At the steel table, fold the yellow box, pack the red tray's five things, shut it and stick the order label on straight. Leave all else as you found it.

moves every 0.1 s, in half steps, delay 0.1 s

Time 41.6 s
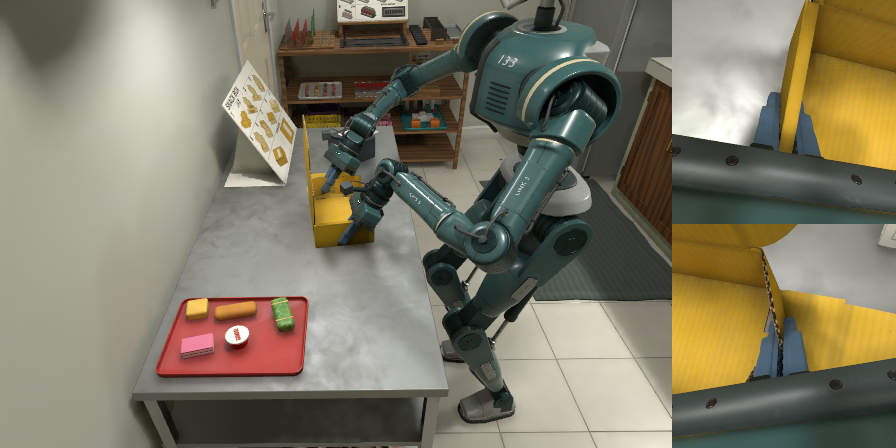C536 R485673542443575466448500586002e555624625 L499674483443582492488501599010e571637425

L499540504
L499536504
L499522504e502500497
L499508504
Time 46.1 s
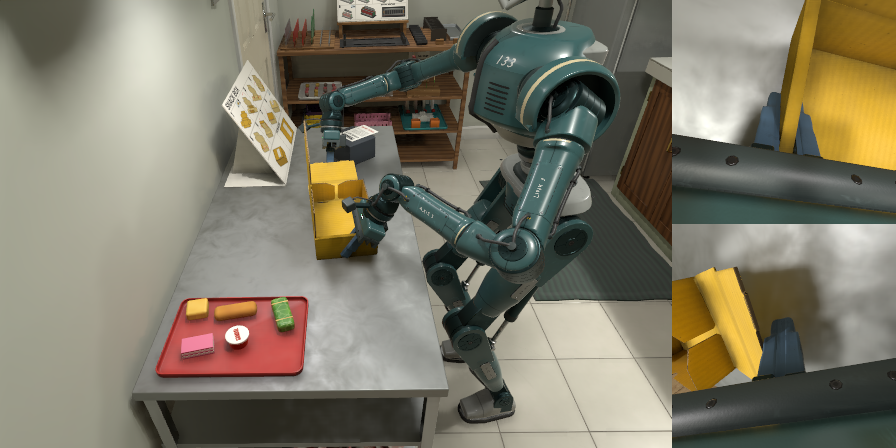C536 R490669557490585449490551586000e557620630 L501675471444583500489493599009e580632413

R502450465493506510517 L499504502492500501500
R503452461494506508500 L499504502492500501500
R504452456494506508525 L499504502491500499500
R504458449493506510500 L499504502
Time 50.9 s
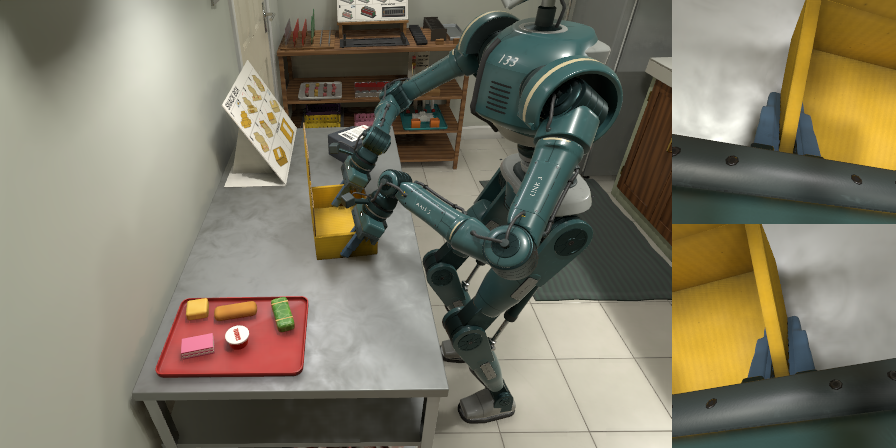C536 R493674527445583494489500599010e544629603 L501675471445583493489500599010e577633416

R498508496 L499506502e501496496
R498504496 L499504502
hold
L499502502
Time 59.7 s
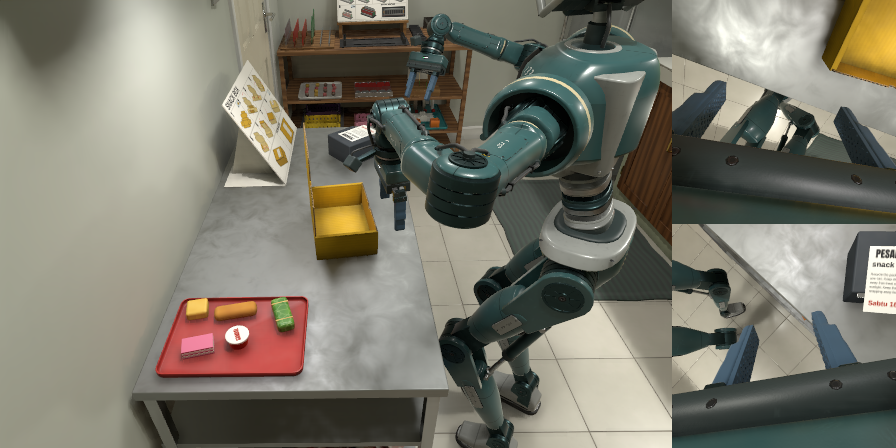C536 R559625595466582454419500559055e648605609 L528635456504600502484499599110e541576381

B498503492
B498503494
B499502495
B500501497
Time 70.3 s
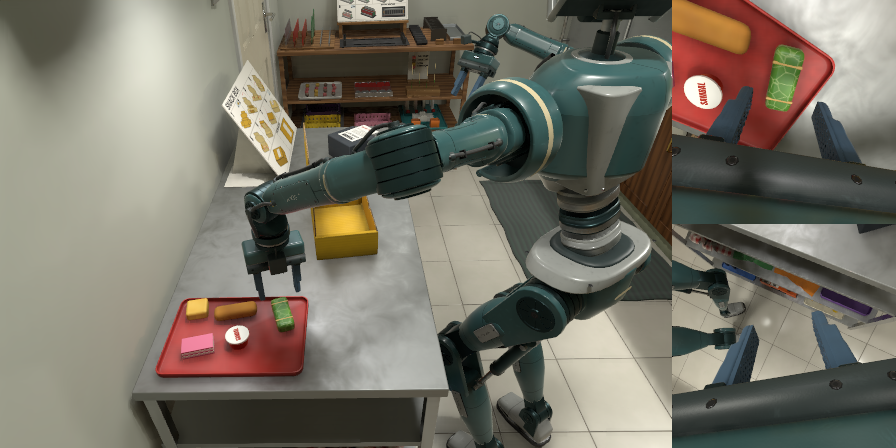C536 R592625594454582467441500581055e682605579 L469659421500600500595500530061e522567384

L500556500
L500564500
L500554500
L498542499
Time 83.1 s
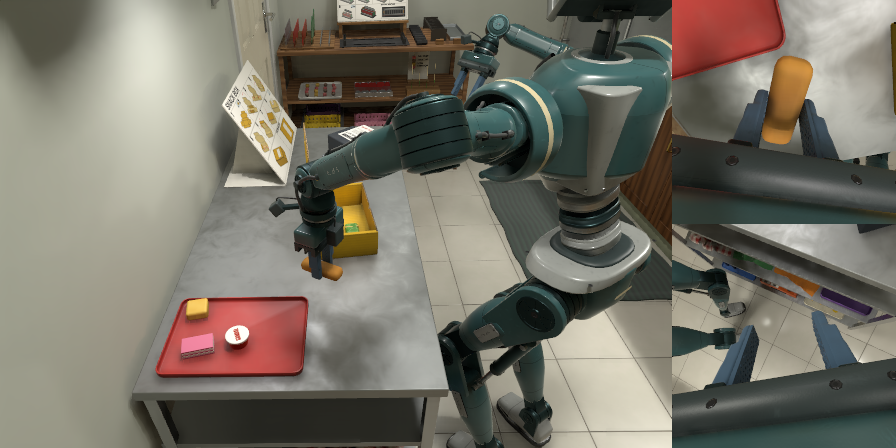C536 R592625594454582467441500581055e682605579 L493653432500600500552500586033e530557382

L570500571500538497500e477520508
L559500580501536498500e460532519
L547502586500536500500e444546527
L534502594500534500500
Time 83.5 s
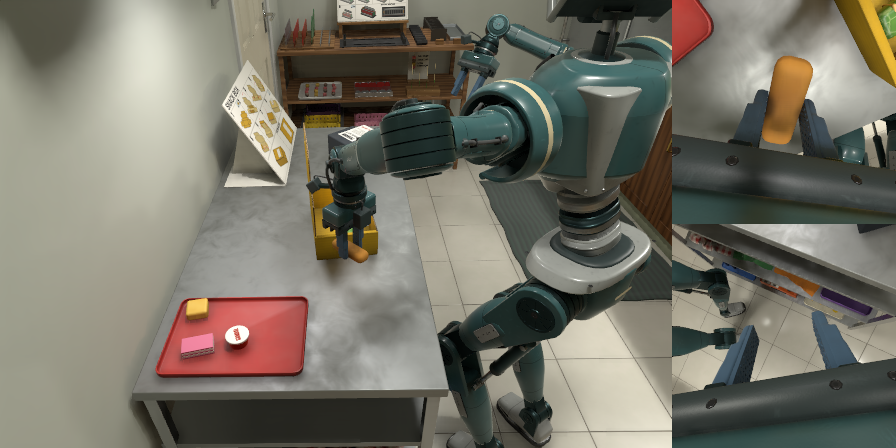C536 R592625594454582467441500581055e682605579 L506653447500600500573500568033e526560384

L521504600501532498500
L507504605501530498500
L497504610501530498500
L490504612500530500500
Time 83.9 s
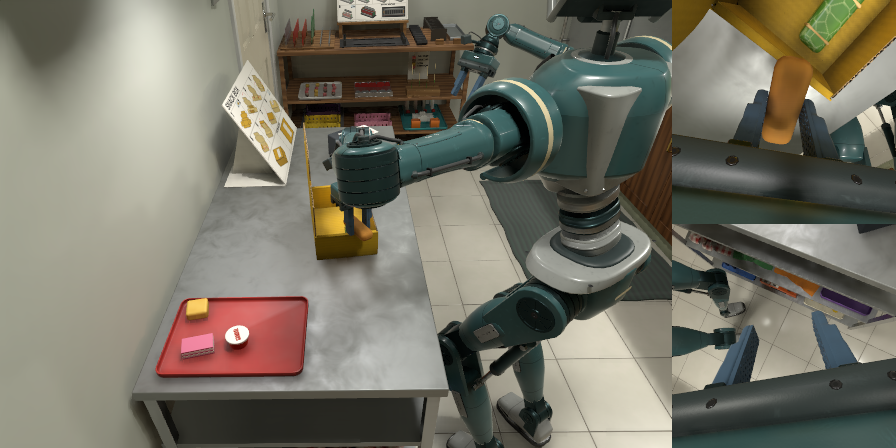C536 R592625594454582467441500581055e682605579 L510654468500600500587500549033e511576394

L487504613500530500500
L489504614500528500500
L489504614502528501500e474574614
L489504614502530501500
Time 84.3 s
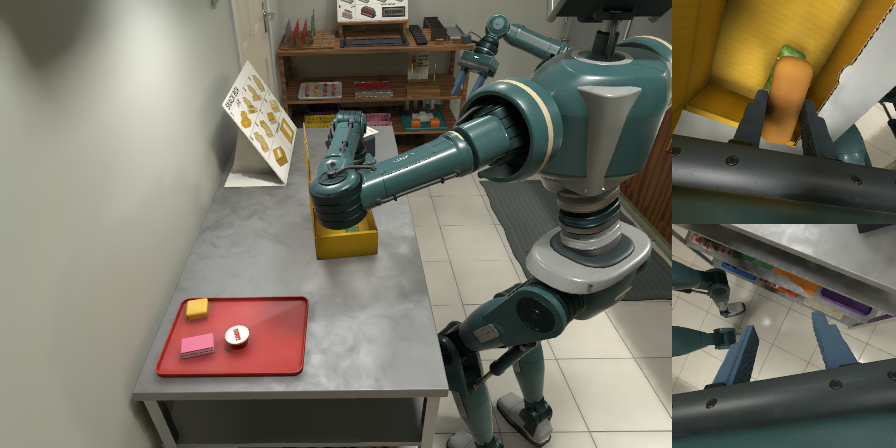C536 R592625594454582467441500581055e682605579 L507654489501600499595500532033e501599414

L490504612502530501500
L493504588500524500500
L496502544
L498500510
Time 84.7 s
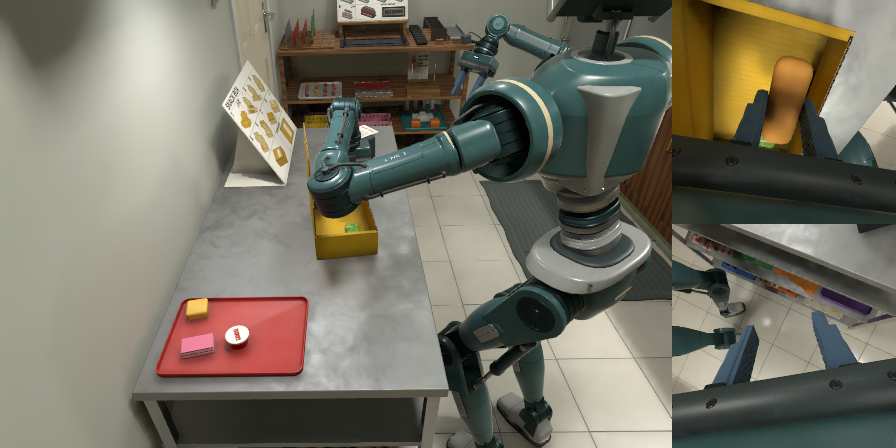C536 R592625594454582467441500581055e682605579 L505655512501600499599500511033e498609437

hold
L500500500502500501500
L500520500
L500554500
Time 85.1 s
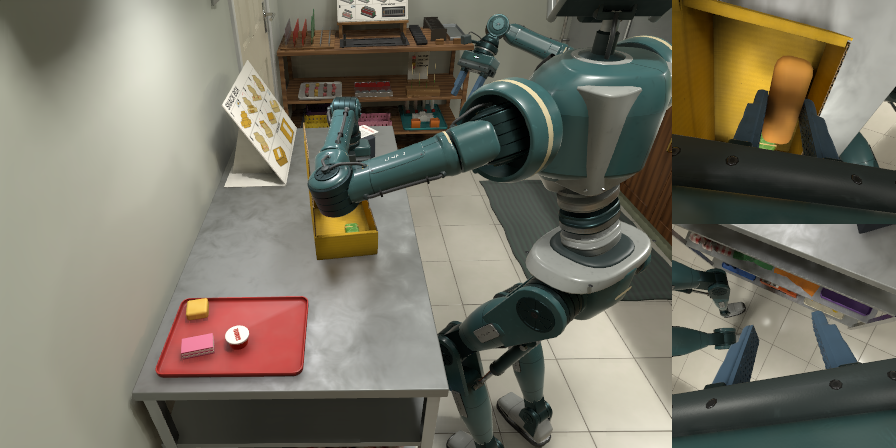C536 R592625594454582467441500581055e682605579 L505655513500600500599500511033e498610438

L501578498
L501580498
L500566500
L500548500
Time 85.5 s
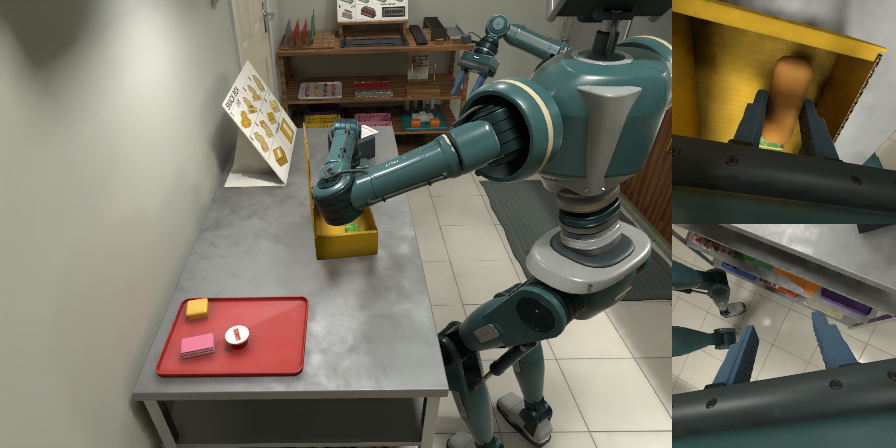C536 R592625594454582467441500581055e682605579 L505671512500600500599500511033e500614437

L500530500500500500511
L500514500
hold
hold
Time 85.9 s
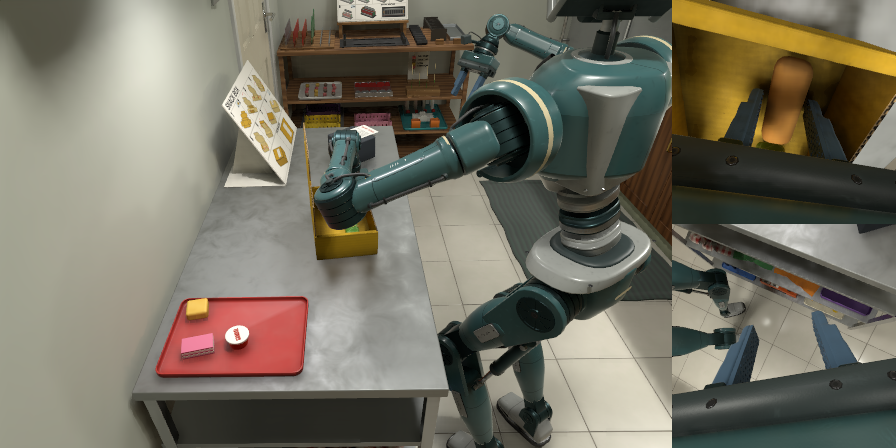C536 R592625594454582467441500581055e682605579 L505676512500600500599500511044e501617438

hold
hold
L500456500
L501414496500502500500
L501404481502506501500
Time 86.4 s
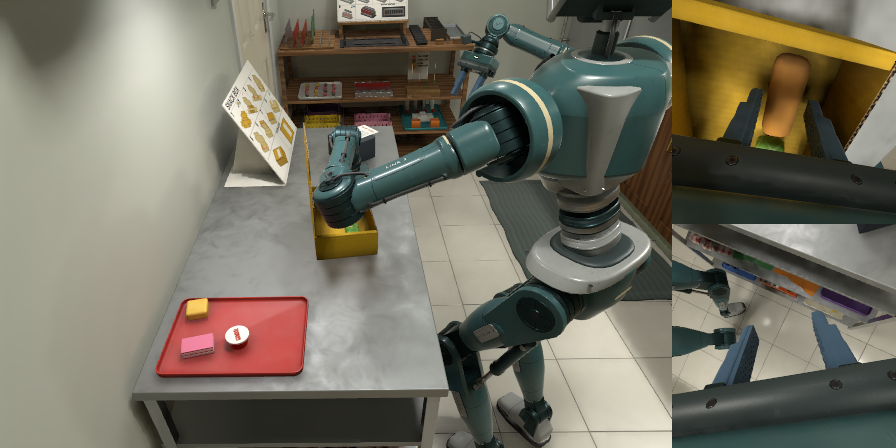C536 R592625594454582467441500581055e682605579 L505673512500600500599500511044e501616437

L504424463501512498500
L505448437502520497500
L507470417502526497500
L511486400502530497500
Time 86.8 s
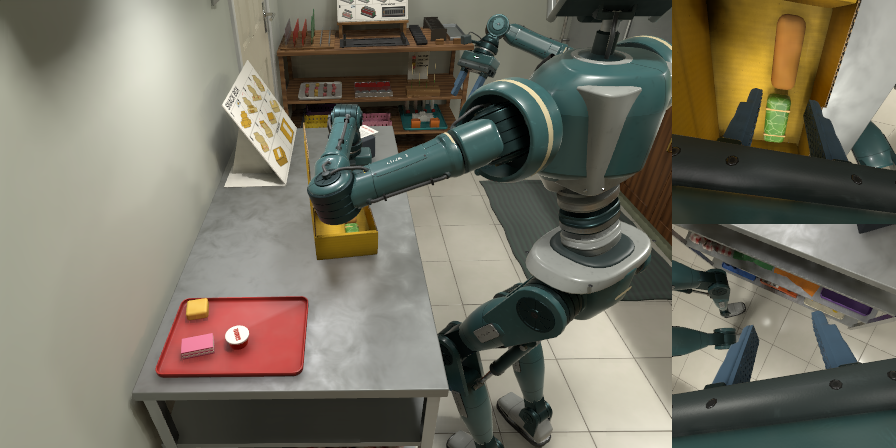C536 R592625594454582467441500581055e682605579 L506656503501600501600499500044e499608430

L513492394502534497500
L512494392502536497500
L511496390502536497500
L511496390502534497500
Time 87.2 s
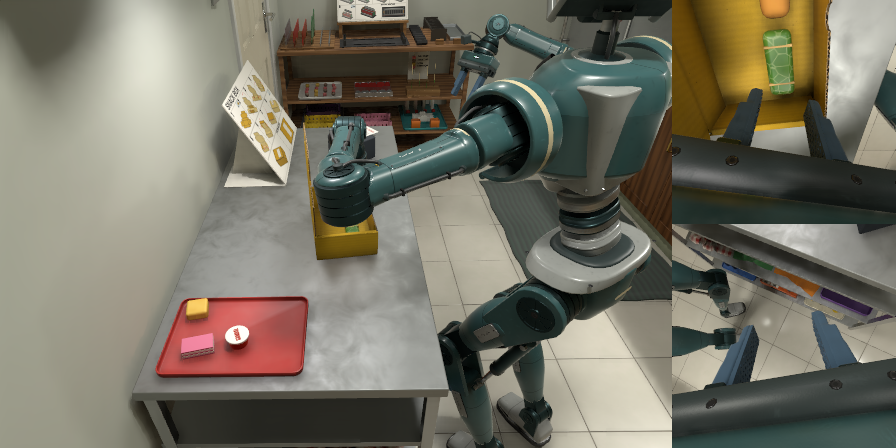C536 R592625594454582467441500581055e682605579 L509654480503600503597498475044e503593407

L510496392504534498500e566388419
L500494395504536498500
L489494400502536497500
L477498401502536497500
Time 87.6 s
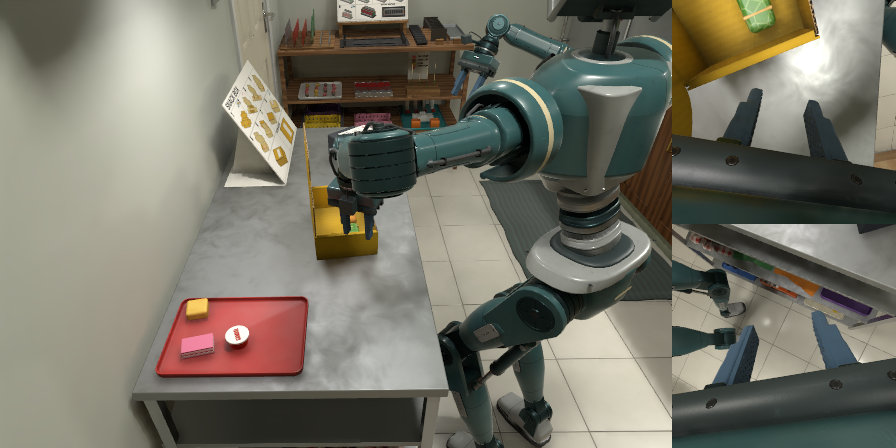C536 R592625594454582467441500581055e682605579 L509653458506600505588497452044e516570390

L464498409502534497500
L449498416502534497500
L437500419502536497500
L425502426503536500500
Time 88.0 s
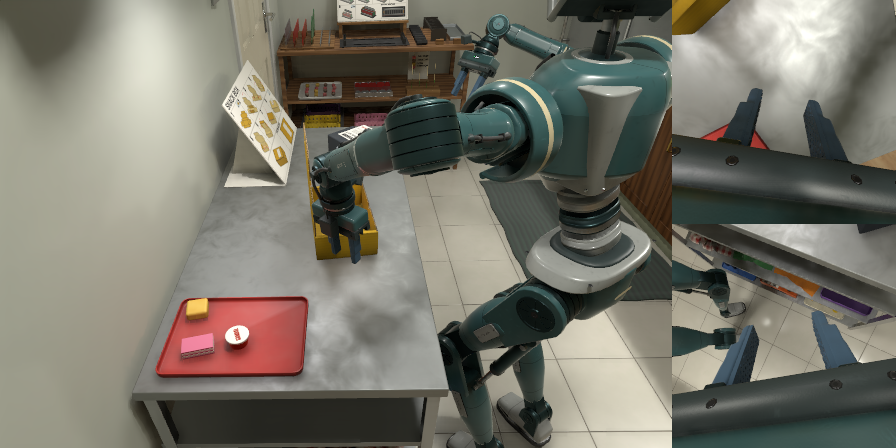C536 R592625594454582467441500581055e682605579 L501653439510599505573496432044e528558383

L417502430503536500505
L411506435504536498500
L410508440502536497508
L410512444501536498500
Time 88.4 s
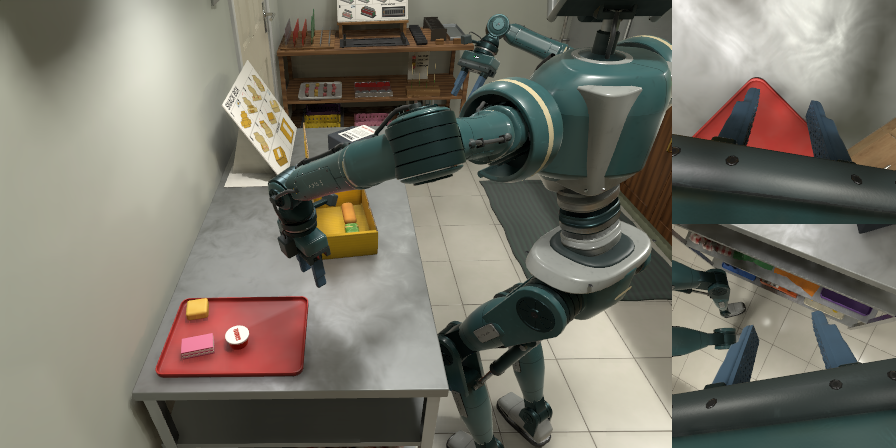C536 R592625594454582467441500581055e682605579 L484654425513599505553497416053e528560382

L406514446503536500507
L405516448504536498500
L403516450501536498507
L402518451501536498500
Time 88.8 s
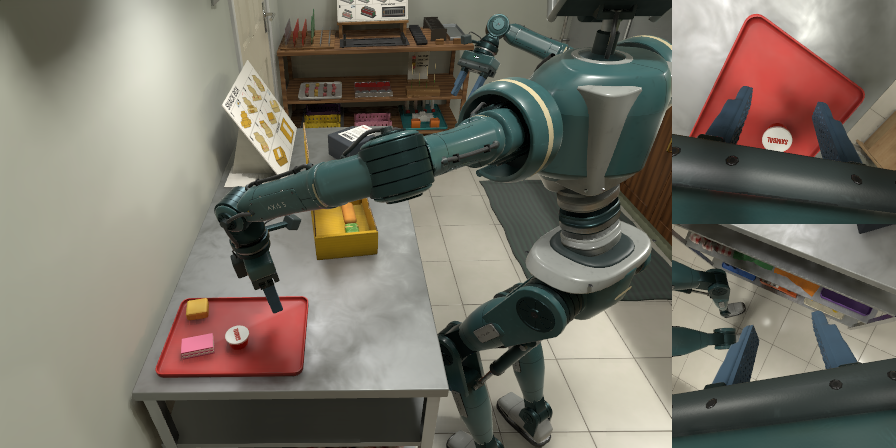C536 R592625594454582467441500581055e682605579 L464657414516599504530499405066e520569386

L407516455503534500500
L442512472502522501500
hold
L498500499497502500500
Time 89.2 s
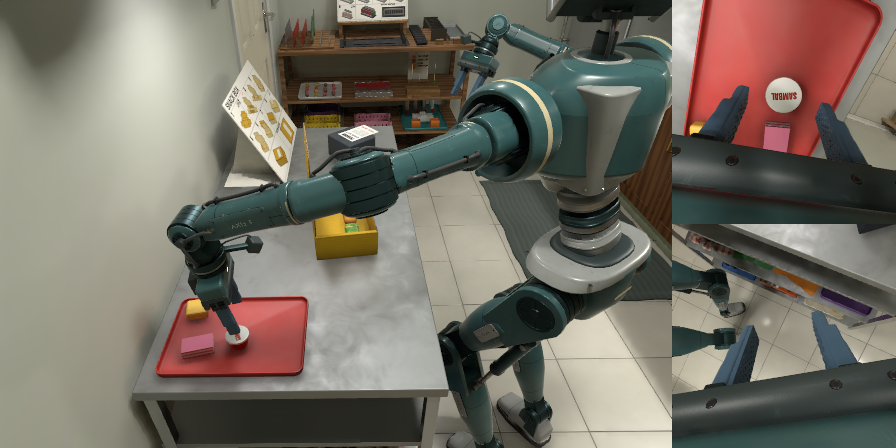C536 R592625594454582467441500581055e682605579 L449660406518598503511501401069e510581394

hold
hold
L492540497
L485576494
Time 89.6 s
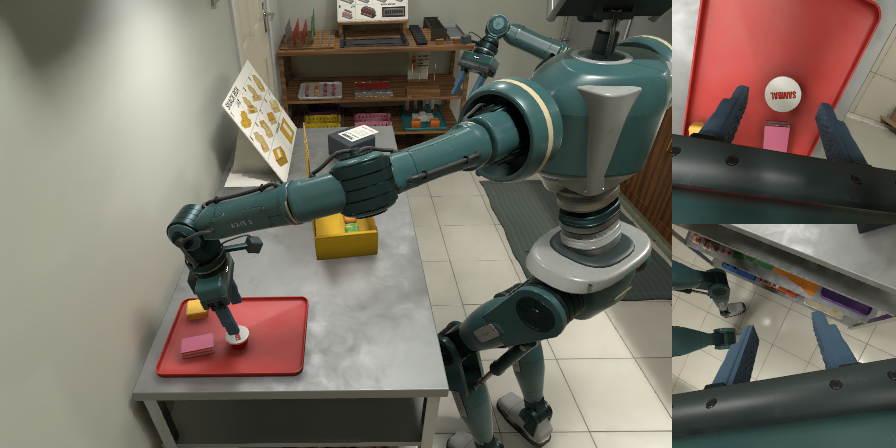C536 R592625594454582467441500581055e682605579 L449660406517598502511500401069e510581395

L486584495
L493560495
L500532497
hold
